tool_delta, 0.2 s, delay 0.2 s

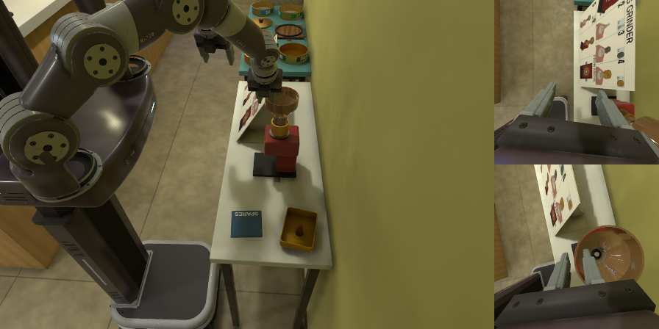R 44 559 803, 6 91 41, 99 -1 -12, 26. L -105 493 935, 9 92 38, 97 0 -24, 76. Base. Camera 862, -2 73 68, 100 3 0

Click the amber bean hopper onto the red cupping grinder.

R511501478500500500500 L500500500 B500500500
